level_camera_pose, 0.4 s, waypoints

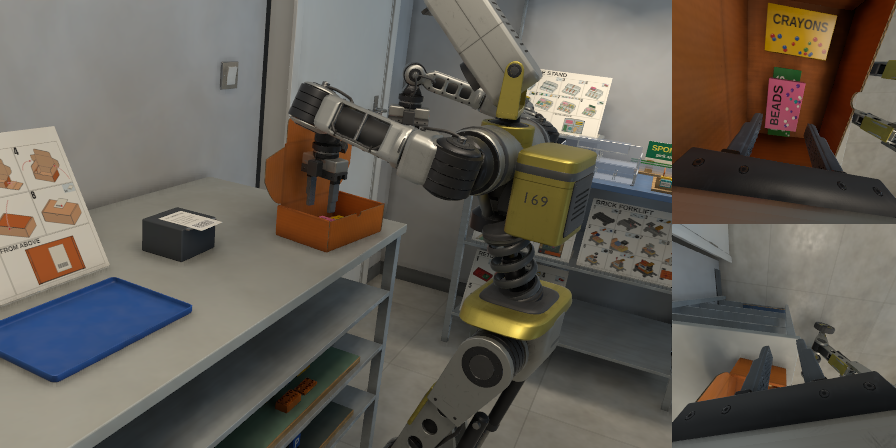R 226 349 1792, 0 100 0, 99 0 -11, 35. L 7 454 1537, -1 100 0, 75 1 -66, 59. Base. Camera 540, 3 31 95, 100 -10 0
R556587698500600500599500489035 L502614634499600500575501434059 B500500500

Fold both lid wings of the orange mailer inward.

L502602628501600502532501405052
